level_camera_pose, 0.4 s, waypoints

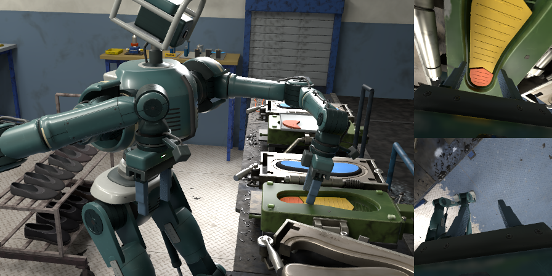R -98 438 785, 0 100 0, -53 0 -85, 60. L 286 548 1044, -18 98 3, -11 1 -99, 65. Base. Camera 743, 1 36 93, 100 -2 0
R476610446500600500447500415060 L571637511482598503489501401065 B500500500

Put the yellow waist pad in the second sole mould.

L572627514482598503489502401065
